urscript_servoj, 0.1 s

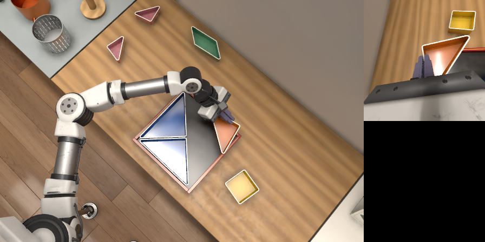R joints -42 88 85 85 60 60 47, 840 -160 113, 10 -71 -70, -99 -13 0, 3. Torso joints 529. Base. Camera 544 -194 1149, 18 15 -97, 63 -77 0
servoj([-0.7368, 1.5421, 1.4878, 1.4835, 1.0541, 1.0533, 0.8215])
rq_move(249)
set_torso([0.529])
set_base([0.000, 0.000, 0.0000])

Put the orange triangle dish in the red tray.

servoj([-0.6743, 1.4995, 1.4657, 1.3824, 1.0048, 1.1849, 1.0145])
rq_move(255)
set_base([0.000, 0.000, -0.0001])
